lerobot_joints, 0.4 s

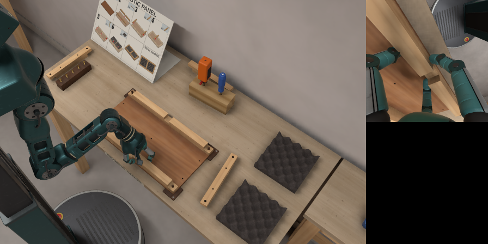R joints 7 -16 132 -25 -85 -146, 307 -76 36, -4 0 -100, -68 73 3, 63, tips 0 -53 153, 12 7 155, -46 27 153. Torso joints 750. Base. Camera 46 -744 1351, 32 44 -84, 81 -59 0
{"j1.pos": 7.2, "j2.pos": -16.2, "j3.pos": 131.8, "j4.pos": -24.7, "j5.pos": -85.5, "j6.pos": -145.7, "grip.pos": 43, "thumb_x.pos": 0.0, "thumb_y.pos": -53.2, "thumb_z.pos": 152.9, "index_x.pos": 11.5, "index_y.pos": 6.7, "index_z.pos": 154.7, "middle_x.pos": -46.4, "middle_y.pos": 26.8, "middle_z.pos": 152.6, "t1.pos": 750.3, "forward.pos": 0.0, "left.pos": 0.0, "turn_left.pos": 0.0}

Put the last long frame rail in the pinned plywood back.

{"j1.pos": 7.4, "j2.pos": -16.8, "j3.pos": 131.5, "j4.pos": -24.5, "j5.pos": -84.0, "j6.pos": -145.2, "grip.pos": 33, "thumb_x.pos": 0.0, "thumb_y.pos": -49.0, "thumb_z.pos": 152.0, "index_x.pos": -1.1, "index_y.pos": -1.1, "index_z.pos": 147.8, "middle_x.pos": -40.8, "middle_y.pos": 23.6, "middle_z.pos": 152.3, "t1.pos": 750.3, "forward.pos": 0.0, "left.pos": 0.0, "turn_left.pos": 0.0}
